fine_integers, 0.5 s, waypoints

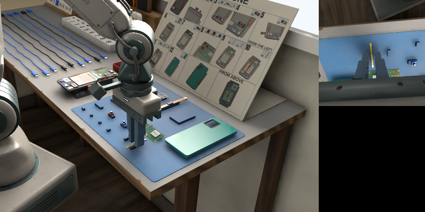R 225 -263 23, 1 -1 -100, 31 95 0, 12. Camera -329 -668 509, 73 46 -50, 55 -84 3
22469,-26339,2342,4856,30956,-63,1156

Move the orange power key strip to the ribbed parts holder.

25548,-21956,5461,4856,30954,-65,1156
